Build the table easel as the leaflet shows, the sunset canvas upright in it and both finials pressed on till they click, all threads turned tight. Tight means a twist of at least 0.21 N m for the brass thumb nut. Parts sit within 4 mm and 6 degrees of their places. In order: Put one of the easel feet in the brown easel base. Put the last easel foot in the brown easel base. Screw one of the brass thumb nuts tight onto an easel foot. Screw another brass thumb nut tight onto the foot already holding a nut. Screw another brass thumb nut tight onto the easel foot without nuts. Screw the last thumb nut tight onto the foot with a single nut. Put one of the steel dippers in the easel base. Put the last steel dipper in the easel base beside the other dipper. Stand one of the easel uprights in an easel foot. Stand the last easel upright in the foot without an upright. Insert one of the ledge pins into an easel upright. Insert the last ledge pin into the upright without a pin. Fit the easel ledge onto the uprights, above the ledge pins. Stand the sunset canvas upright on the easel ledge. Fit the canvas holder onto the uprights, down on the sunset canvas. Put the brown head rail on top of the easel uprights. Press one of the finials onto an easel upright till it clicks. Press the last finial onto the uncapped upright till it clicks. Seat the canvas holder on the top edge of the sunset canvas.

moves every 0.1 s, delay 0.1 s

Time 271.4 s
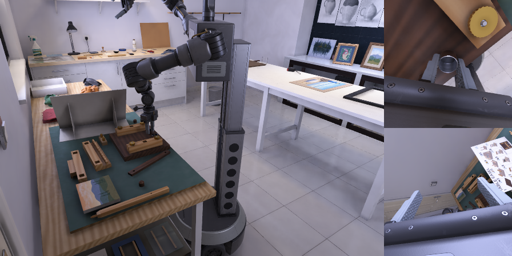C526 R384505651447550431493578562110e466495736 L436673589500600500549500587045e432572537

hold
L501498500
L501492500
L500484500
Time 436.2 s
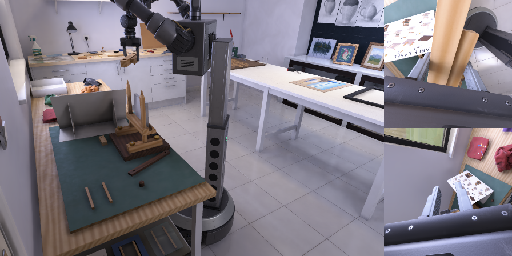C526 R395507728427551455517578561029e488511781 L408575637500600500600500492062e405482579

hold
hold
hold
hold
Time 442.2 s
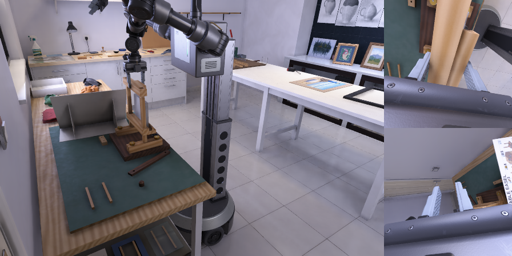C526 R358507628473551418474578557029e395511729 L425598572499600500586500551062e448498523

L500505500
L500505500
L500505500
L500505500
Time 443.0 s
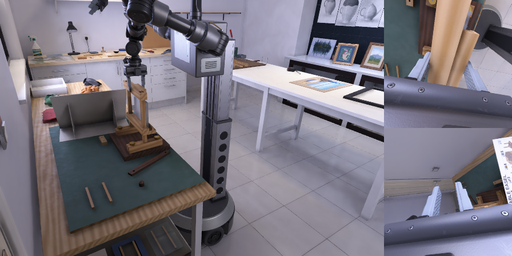C526 R358507628473551418474578557029e395511729 L425602572499600500586500551062e447500524

L501505500
L500505500
L500505500
L501505500
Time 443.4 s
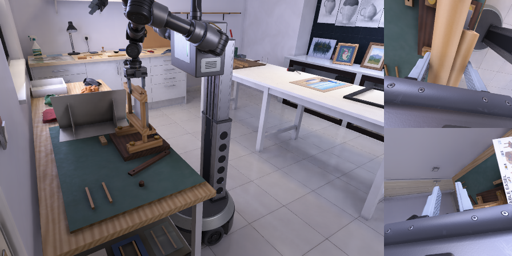C526 R358507628473551418474578557029e395511729 L425605572499600500586500551062e445503524

L501506500
L501506500
L500505500
L500505500
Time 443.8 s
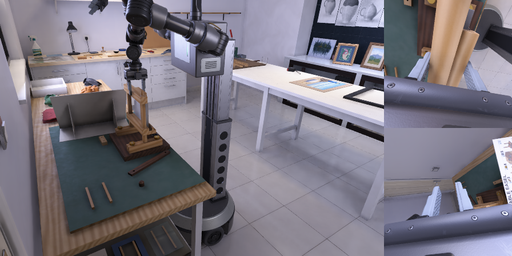C526 R357507628473551418474578557029e395511729 L425607572499600500586500551062e445504524

L501505500
L501505501
L501505501
L500506501
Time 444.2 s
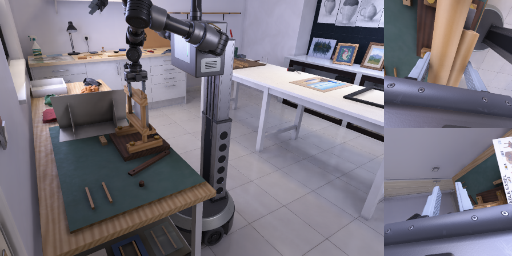C526 R358507628473551418474578557029e395511729 L425609572499600500586501551062e444506524

L500506500
L501505500
L501505500
L501504500
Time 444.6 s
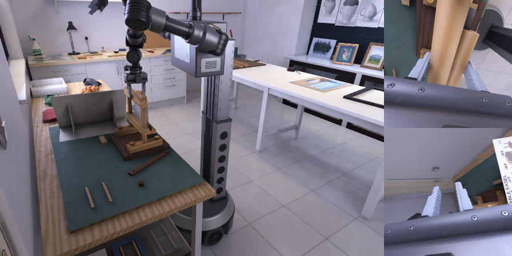C526 R357507628473551418474578557029e395511729 L425612572499600500586501551062e443508524

L501503500
L501499500
hold
hold
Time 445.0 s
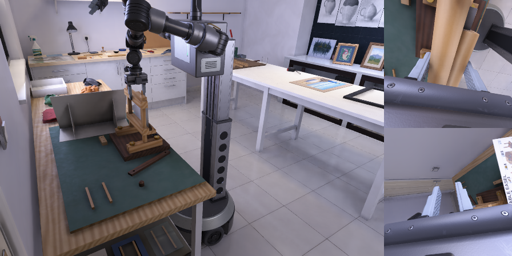C526 R358507628473551418474578557029e395511729 L425613572499600500586501551062e443509524

hold
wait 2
L500500500500500500514
hold
hold
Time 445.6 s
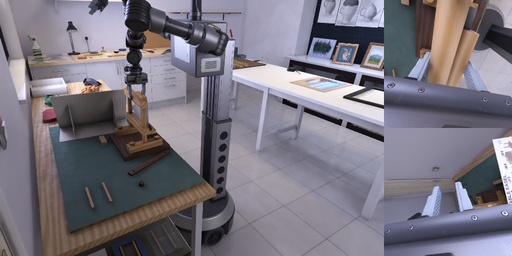C526 R358507628473551418474578557029e395511729 L425613572500600500586501551062e443509524

hold
L501498500
L501491500
L500481500
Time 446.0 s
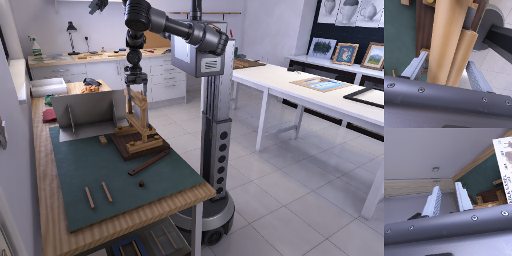C526 R358507628473551418474578557029e395511729 L425612572500600500586500551076e443508524

L500466500
L500453500
L501444500
L501444500
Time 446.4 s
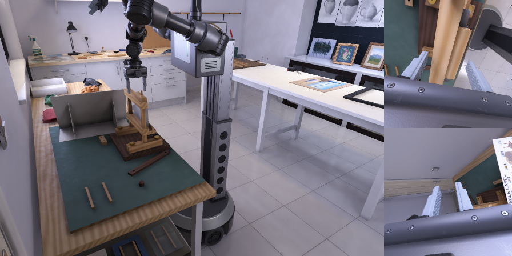C526 R357507628473551418474578557029e395511729 L425599572499600500586501551076e449496523

L500455500e519468501
L500469500e514477502
L500485500
hold
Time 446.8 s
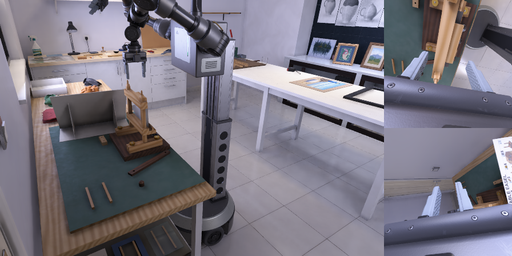C526 R358507628473551418474578557029e395511729 L425584572499600500586501551076e454488523

hold
L500500500
hold
L501500496500497500480
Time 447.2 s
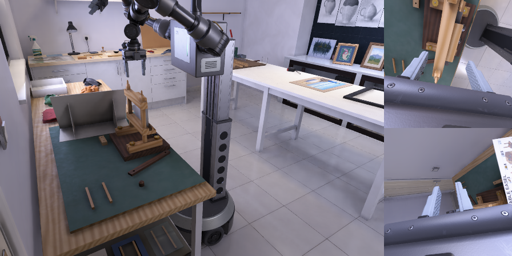C526 R357507628473551418474578557029e395511729 L425583572499600500586501551076e455487523

L503500487500492500500
L506500472500483500500
L509500456500474500500
L511500443500466500500
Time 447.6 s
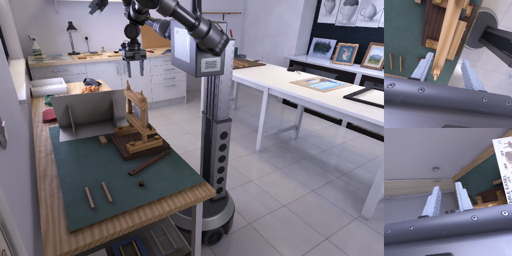C526 R357507629473551418474578557029e395511729 L426582568500600500581501559056e457487519

L513500436500462500500
L514500435500460500500e537506454
L514501435500460500500e540506457
L513507441500460500500e535511463
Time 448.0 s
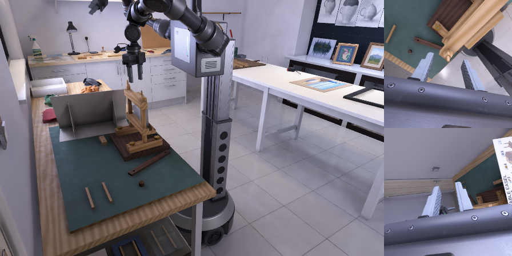C526 R358507628473551418474578557029e395511729 L431583542499600500539500592056e472490498

L511518449500460499500e526518467
L508533461500459499500
L505547472500460500500
L503558481499460500500
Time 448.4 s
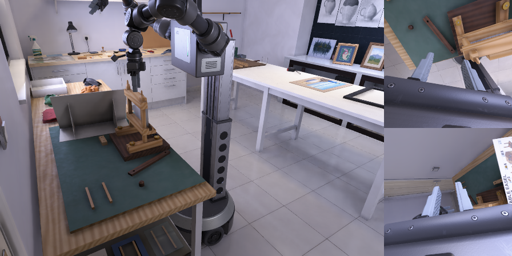C526 R358507628473551418474578557029e395511729 L435591524500600500486500599056e479500487

L503564486500460500500
L502566488500461500500e489546490
L503566487500464500500
L503566487499470500500
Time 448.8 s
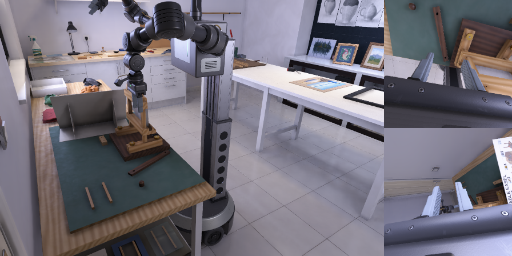C526 R357507628473551418474578557029e395511729 L436615518501600500439500579056e475517482

L503567487500479501500
L502567487500488501500e501558493
Re500500500 L502568487e502556496
L503567488
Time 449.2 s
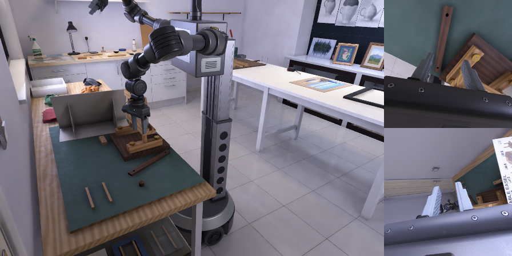C526 R358507628473551418474578557029e395511729 L437637514501600500421500562056e474533480

L502566489e502551503
L502561491e505551504
L501555494
L500542497
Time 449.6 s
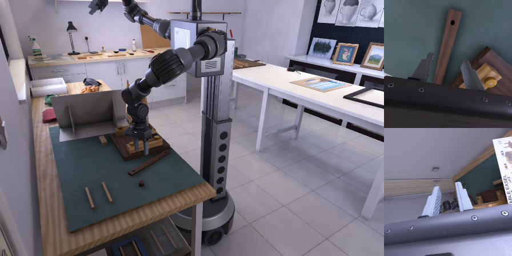C526 R358507628473551418474578557029e395511729 L439665509501600500420501560056e475557482

L500530499
L499516500
hold
L500501500
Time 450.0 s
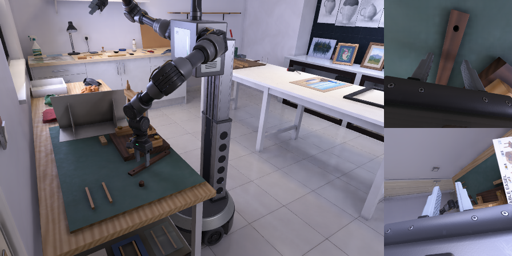C526 R358507628473551418474578557029e395511729 L439676509500600500421500561056e475563484

hold
hold
L500502499
L499505499
L499509499
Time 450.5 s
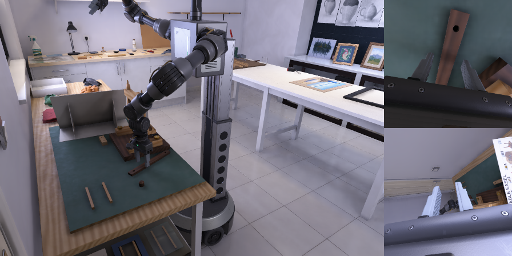C526 R358507628473551418474578557029e395511729 L439676509500600500421500561056e475563484

L499511500499501500500
L500511500
L500508500
L500505500
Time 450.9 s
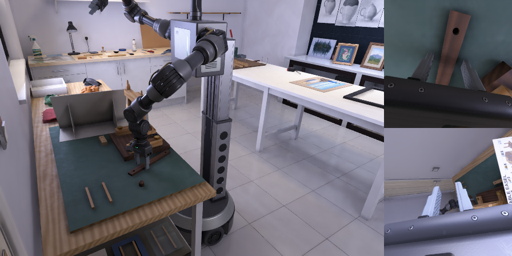C526 R358507628473551418474578557029e395511729 L438680508500600500421501562056e474566485

hold
hold
L500499500500500500460
L500499500500500500460
